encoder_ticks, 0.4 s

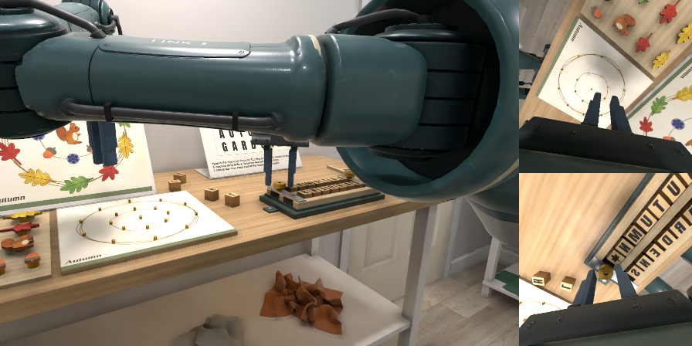R joints 96 -4 -92 79 -83 89 -58, 416 107 53, 0 1 -100, -63 -77 0, 34. L joints 93 67 -76 87 -88 106 -44, 461 423 119, -1 -2 -100, 91 42 -2, 18. Torso joints 276. Base. Camera -133 480 234, 83 -49 -25, -51 -86 2
3141,2006,1005,2945,1099,3057,1383,34,3104,2815,1180,3043,1045,3259,1543,18,276,0,0,2048

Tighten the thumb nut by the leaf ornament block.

3126,2007,1021,2942,1083,3071,819,34,3104,2815,1180,3042,1045,3259,1543,18,276,0,0,2048
